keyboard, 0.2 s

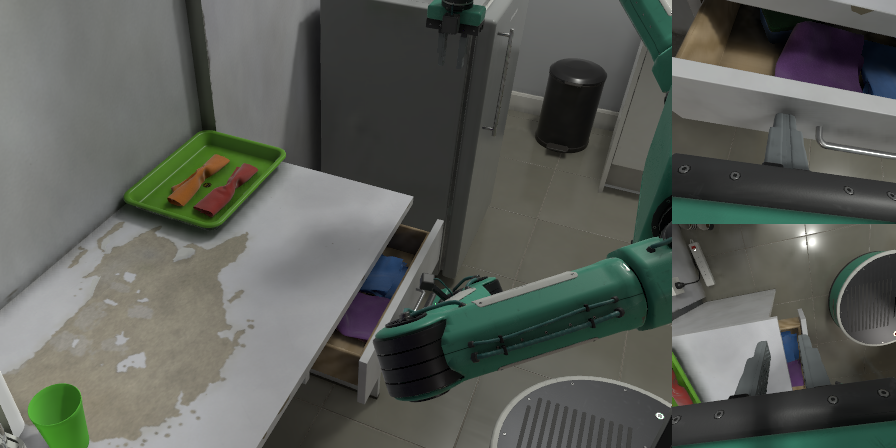R 252 620 1347, 1 100 0, 91 -1 -42, 30. L 137 1003 927, -68 67 30, 40 0 91, 0. Base. Camera 1692, 0 62 78, 100 -1 0

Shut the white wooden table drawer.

L> a11 w5 j1 z2
